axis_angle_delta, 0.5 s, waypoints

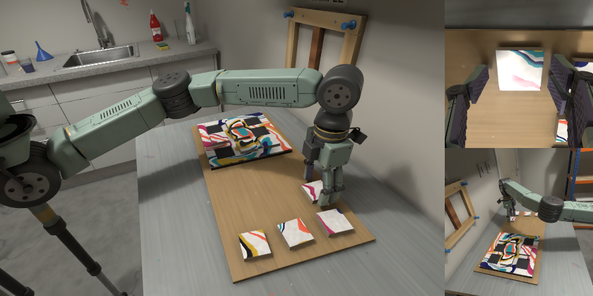R 835 -175 36, 0 0 -100, -8 -100 0, 72. Base. Camera 525 -485 459, 21 78 -60, 94 -32 -8

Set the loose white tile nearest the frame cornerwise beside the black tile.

position: 0.0 0.0 -0.4; rotation: -0.59 -0.27 -0.76 0.1; gripper: 3.2
base: 0.0 0.0 0.0
